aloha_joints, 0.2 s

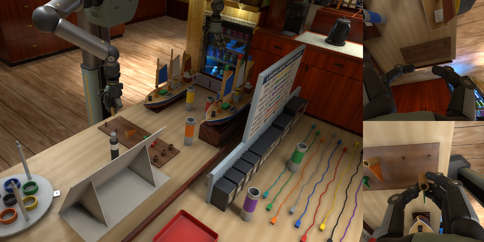R joints 85 70 -120 116 -59 -16 -41, 369 -369 929, -1 0 -100, -99 11 1, 0, tips 0 -9 144, 23 12 147, 0 7 146, -23 7 146. L joints 118 38 -129 91 -68 21 114, 581 290 1142, 0 0 -100, -91 43 0, 32, tips 0 26 129, 23 -103 129, 0 -24 131, -23 -103 129. Torso joints 901. Base. Camera 1236 -1260 1726, -38 72 -57, 86 51 7
[2.058, 0.659, -2.258, 1.585, -1.188, 0.375, 1.998, 0.25, 0.000, 0.026, 0.129, 0.023, -0.103, 0.129, 0.000, -0.024, 0.131, -0.023, -0.103, 0.129, 1.477, 1.220, -2.090, 2.028, -1.032, -0.279, -0.720, 0.00, 0.000, -0.009, 0.144, 0.023, 0.012, 0.147, 0.000, 0.007, 0.146, -0.023, 0.007, 0.146, 0.901, 0.000, 0.000, 0.000]

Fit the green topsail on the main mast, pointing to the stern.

[2.058, 0.660, -2.257, 1.586, -1.188, 0.374, 1.999, 0.25, 0.000, 0.026, 0.129, 0.023, -0.103, 0.129, 0.000, -0.024, 0.131, -0.023, -0.103, 0.129, 1.525, 1.105, -2.030, 2.016, -1.134, -0.217, -0.592, 0.00, 0.000, -0.002, 0.141, 0.023, 0.008, 0.145, 0.000, 0.004, 0.145, -0.023, 0.004, 0.145, 0.901, 0.000, 0.000, 0.000]
